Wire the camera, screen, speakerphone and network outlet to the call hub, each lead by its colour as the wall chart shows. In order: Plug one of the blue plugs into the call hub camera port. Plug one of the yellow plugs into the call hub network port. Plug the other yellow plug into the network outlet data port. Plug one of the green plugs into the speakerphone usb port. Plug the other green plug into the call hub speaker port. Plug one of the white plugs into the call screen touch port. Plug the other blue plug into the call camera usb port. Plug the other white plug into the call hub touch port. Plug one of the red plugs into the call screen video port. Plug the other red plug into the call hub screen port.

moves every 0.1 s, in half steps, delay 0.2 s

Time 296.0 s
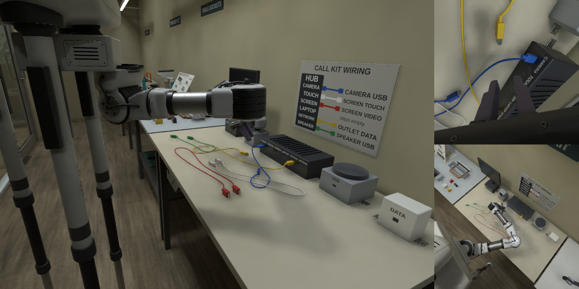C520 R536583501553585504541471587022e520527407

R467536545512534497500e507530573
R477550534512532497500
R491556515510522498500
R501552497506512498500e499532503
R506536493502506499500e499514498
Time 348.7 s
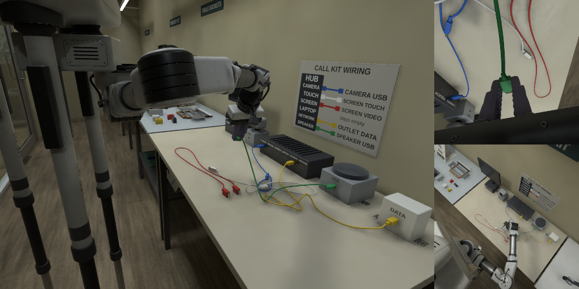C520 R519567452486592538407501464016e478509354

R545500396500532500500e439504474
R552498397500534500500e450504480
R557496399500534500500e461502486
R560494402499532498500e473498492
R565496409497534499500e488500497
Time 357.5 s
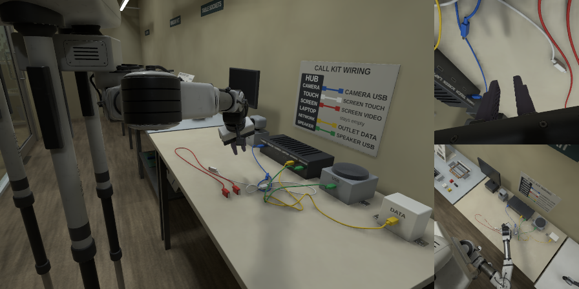C520 R520582459517586548410533473022e473518349

R463512505505462491500e485532489
R462516503506462493500e485536489
R459518505506462493500
R453528507504462494500
R453540507505466496500
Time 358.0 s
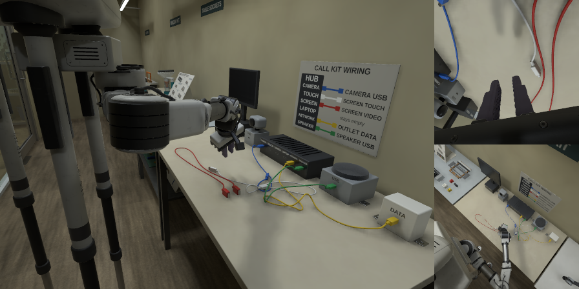C520 R510585460506583555427541445019e469526346

R462548508505474496500
R472550506503482497500e502530504
R485536504502490499500e503518503
R493520503500494500500e505508502
R498506501500498500500
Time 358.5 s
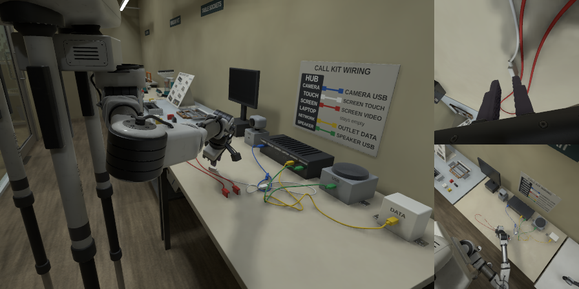C520 R499595462494581559446547430019e467537345

R499502498
hold
R500500500
hold
hold
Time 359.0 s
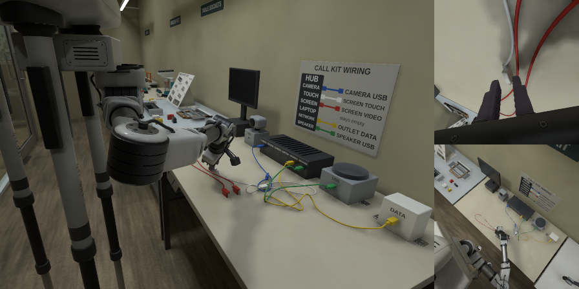C520 R498598462492581559448547429019e467538345

R494506502500494500500
R489512505500488500500
R490516507500488500500
R495516504500492500500
R498516501
R498514501
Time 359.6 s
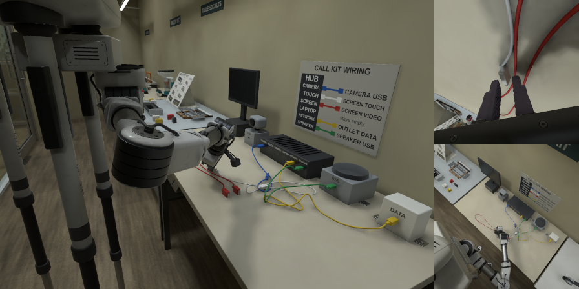C520 R496600463488581558453547425019e469540346

R500510500
R502508504
R503508507
R505508511
R507508510
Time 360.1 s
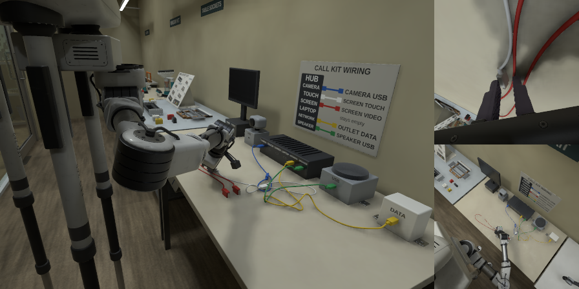C520 R497602464488580559454548425019e469541346

R505508511496500502500
R503510507492500506500
R502510506485500511500
R502510506476500515500e565464535
R502512506470500517500
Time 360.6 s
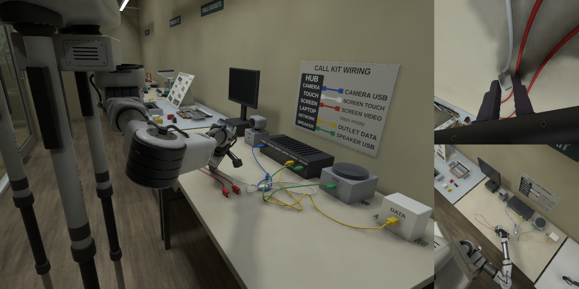C520 R498602466486582556453544423019e474541349

R502512506469500520500
R502512506467500520500
R501514506467500520500
R501512506470500517481
R500510504482500510500
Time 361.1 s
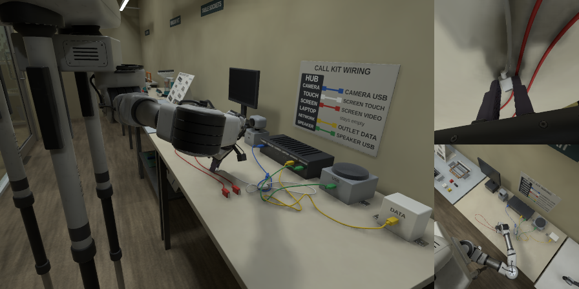C520 R498604466471591531448513415019e492532361

hold
R499508503500500500500
hold
hold
R495470509502506499500e496478495
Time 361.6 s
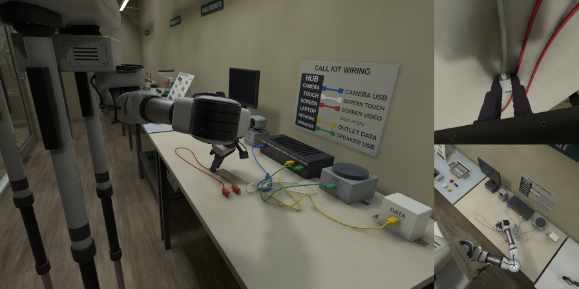C520 R498604467465592521448499415016e500529369

R486436517502512499500e493460499
R470432532500522500500e498456505
R456448545501532502500e504466515
R448468557501536502500e515466526
R445486565501538502500e525470539
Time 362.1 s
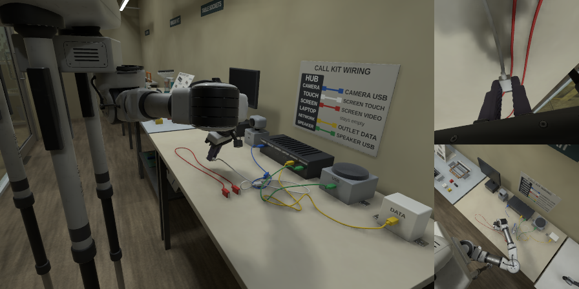C520 R494593472469592525438500422016e499523369

R451496580500538500500e541470561
R461496593500538500500e551470585
R462496599500536500500e553466608
R456494600502536499500e546466617
R448494596502536499500e539470627
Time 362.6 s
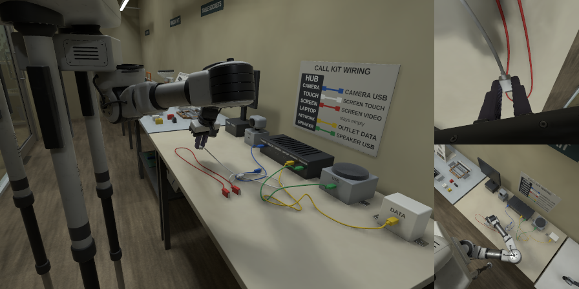C520 R482590492479592534415500447016e508514383

R442494592501536502500e531474633
R439494591501536502500
R441492591500536500500
R446490593500536500500
R455490598500536500500e490498639
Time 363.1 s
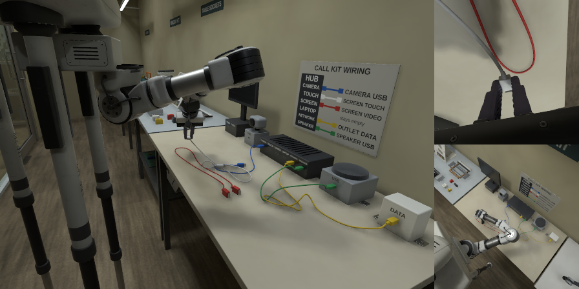C520 R467588518491591539403500477016e518506418

R461490602502536499500e478498636
R467490601502538499500e469498626
R477488599500538500500e462500614
R486486595500538500500e460502600
R499484590500538500500e461502582
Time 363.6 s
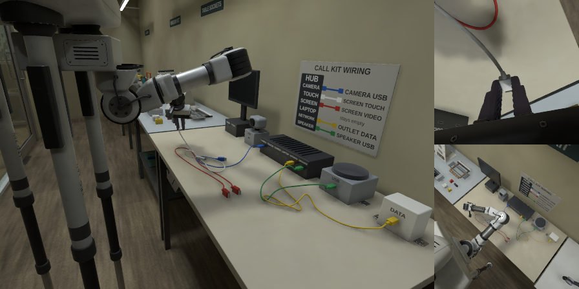C520 R456586544505591540401500511016e514506455

R514482583502538499500e465500565
R535480572502538499500e473498544
R553480562500538500500e477498534
R566482557500538500500e484502524
R568486551500538500500e484504524
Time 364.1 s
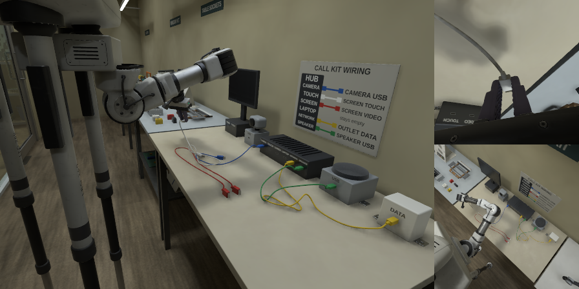C520 R460581566519591536411501545016e505506475

R572492547502538499500e486508523
R575496542502538499500e486510523
R580502540500538500500e486514523
R584506538500538500500e485518526
R588514538500536500500e484524529
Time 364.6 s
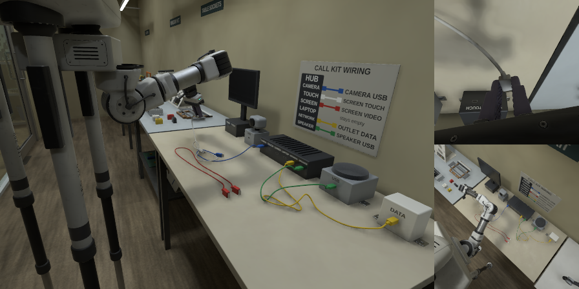C520 R479579579530591528432500573016e500508482

R589522540501534497500
R576528535501524497500
R559528527502516499500
R538518517502508499500
R517508508
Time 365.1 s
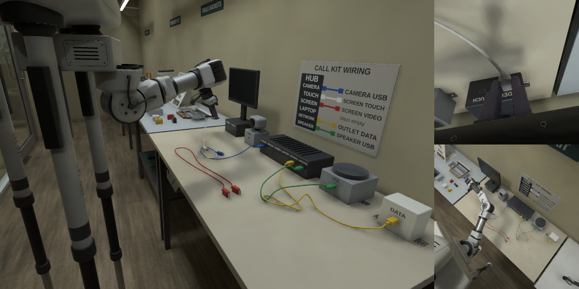C520 R501584589537591517456501590016e496515490

R506502504
R503500501500500500500
hold
hold
hold
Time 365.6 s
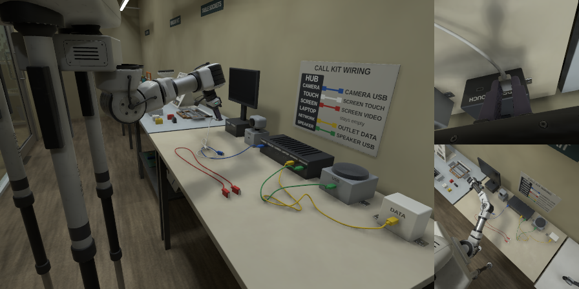C520 R505585591538591517458500591016e495518492

R503502497
R514514477e518496481
R526526459e533496464
R533532449e539500455
R533532451500502500500e535502459
R533530466e524506470
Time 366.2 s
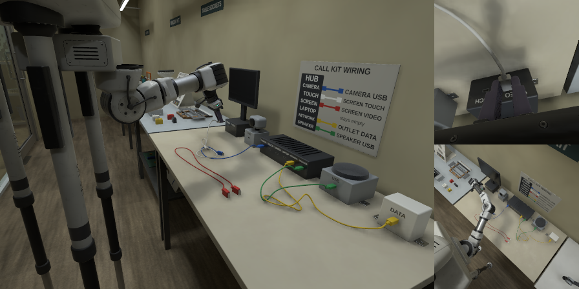C520 R508588586538591517458500591016e498518488

R532524482
R521516493
R510508498
R504502498
hold
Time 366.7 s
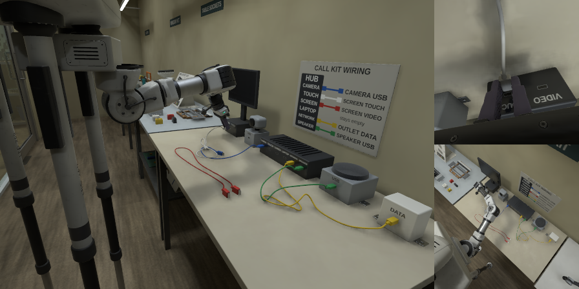C520 R516595578538591517459500591016e504520481

R500500500
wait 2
R506500499502500499500
R513500499
R513500501
R510500502
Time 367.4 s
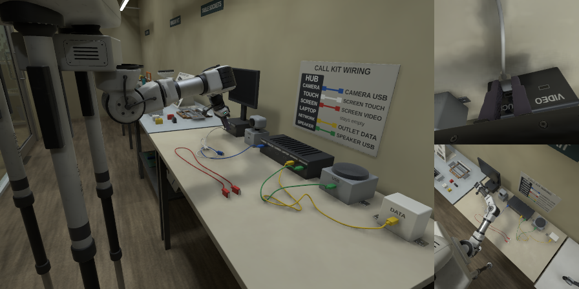C520 R517595578538591517459500591016e505520481

R506502504
R505502502
R505502502
R505502502
R508502503
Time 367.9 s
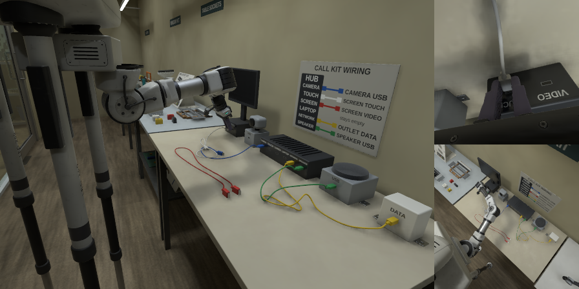C520 R519596579538591518459500591016e505521481

R513502505
R516502506
R518502507
R521502508
R524502509
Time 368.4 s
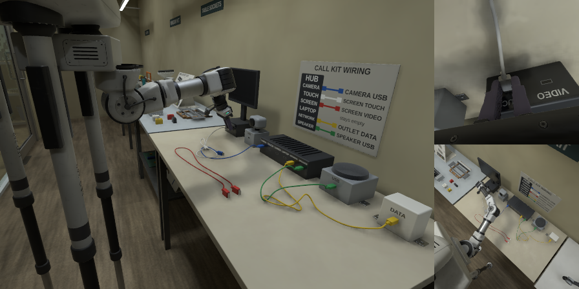C520 R520596579537591517459500591016e504522481

hold
R518502507
hold
hold
R508502503
R499502498e501488497
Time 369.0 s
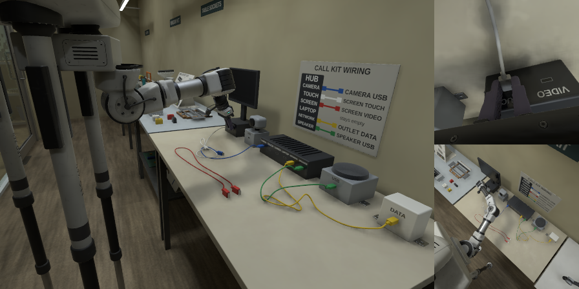C520 R521595580537592516458500591016e504522482

R497502497
hold
hold
R499502498498500501512
hold
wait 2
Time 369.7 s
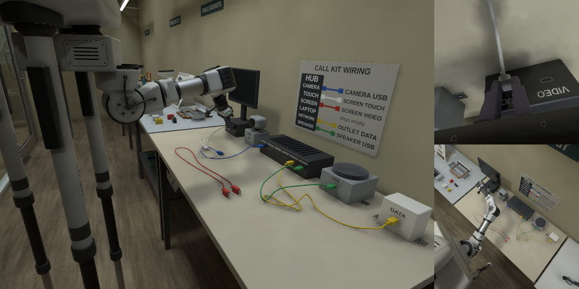C520 R521596580538591518458500591016e505521481

hold
hold
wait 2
R483466492500506500532
R469434483500514500500
R460422472500520500500
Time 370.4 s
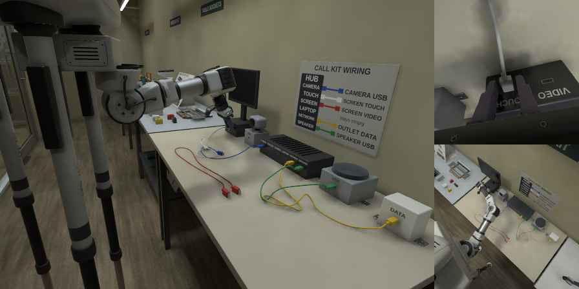C520 R521596579538591517458500591028e504521481

R457434460498526501500e494446487
R459450450498532501500
R460460443498538501500
R461470439498540501500
R462476438498538501500e510496483
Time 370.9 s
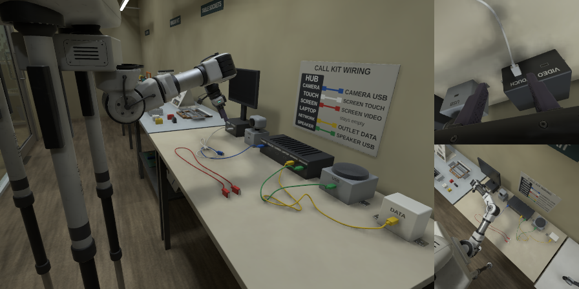C520 R511579571541591510477500597060e504509478

R465478439498538501500
R467482438498538501500
R465482439498538501500
R465484439498540501500
R465488439501540502500
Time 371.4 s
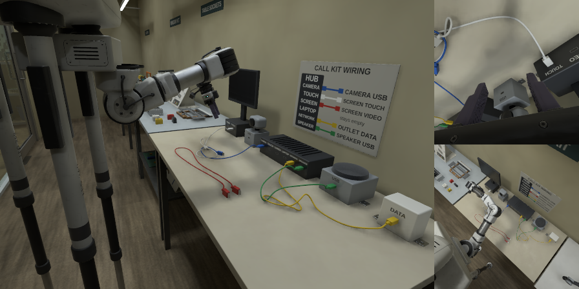C520 R501572555541591495512500599060e506505473

R465490439501538502500e503482481
R466492441498538501500
R467496442498540501500
R467504444498540501500
R472514449498536501500
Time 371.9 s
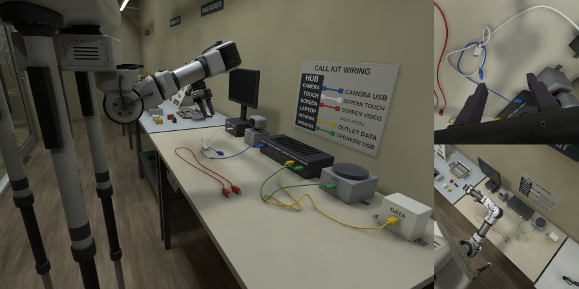C520 R492569538537591482546499589060e507500468

R480534467499528503500
R492550486501520502500e505520507
R498540496500512500500
R499520498
hold
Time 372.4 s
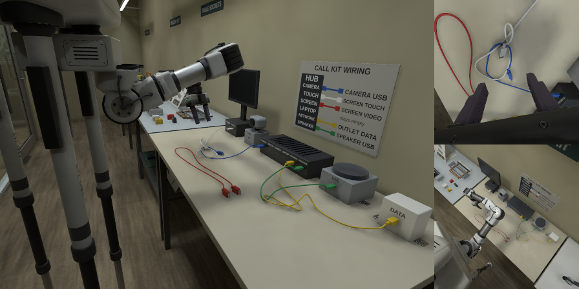C520 R486575528529591472570500572060e509503466

R500502500
hold
hold
B499500500
B494504500
B486512500
